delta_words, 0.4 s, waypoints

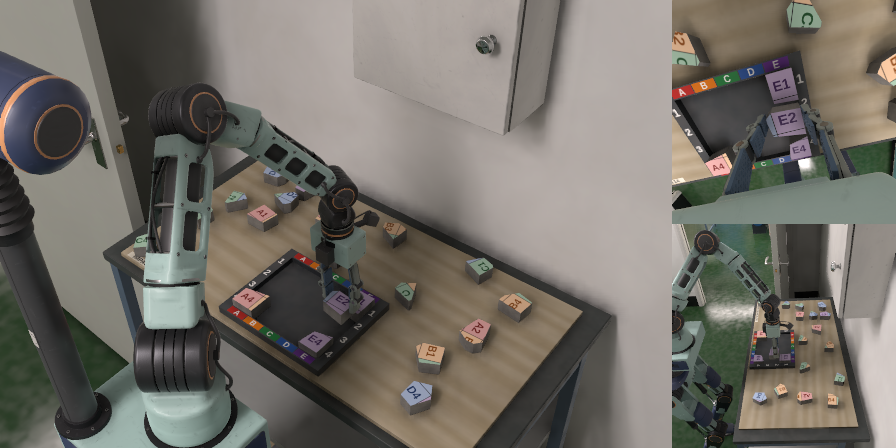R -27 1178 1150, 1 100 0, 77 -1 -64, 58. Base. Camera 2094, -2 65 76, 100 3 0

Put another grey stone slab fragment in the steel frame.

R right 1 down 21 tipnear 1 close 8
